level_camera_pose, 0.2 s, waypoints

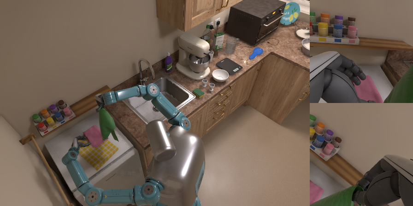R -420 1082 940, -15 98 11, -62 -18 77, 0, tips 14 39 125, 20 49 125, 5 47 125. L -549 1287 807, 52 64 56, 73 0 -68, 46, tips 15 -16 124, 21 -77 125, 4 -77 125. Base. Camera 2399, -5 75 66, 100 6 0
R395770485485598511438482577000t500500500i500500500m500500500 L363822452552564556573500432046t500500500i500500500m500500500 B500500500

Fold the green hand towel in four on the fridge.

Rt503522491i499486493m500493496 Lm500499500
